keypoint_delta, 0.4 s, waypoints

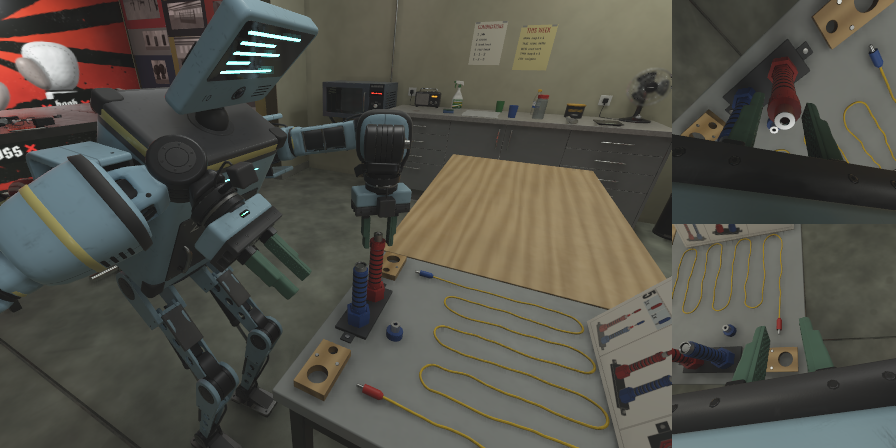R -54 261 353, 72 65 -25, -32 0 -95, 33. L 93 340 600, 1 100 2, 98 -2 18, 42. Base. Camera 497, 0 45 89, 100 -1 0

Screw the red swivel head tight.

R500500500 L500500501469499543532499456 B500500500
